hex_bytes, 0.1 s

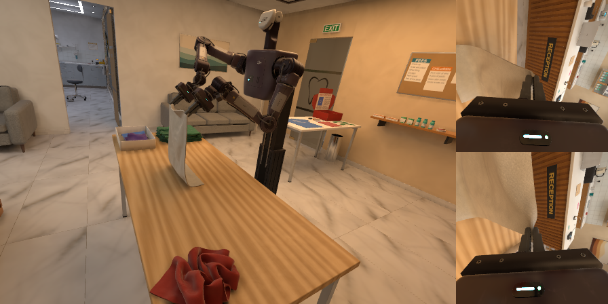R -292 228 1249, -65 66 -38, -57 -75 -33, 4. L -166 225 1030, -65 66 -38, -57 -75 -33, 4. Base. Camera 1423, 4 36 93, 99 -11 0

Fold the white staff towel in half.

8067F78B680A7FD805FFF7FD7F38BE800800800FD5800800800
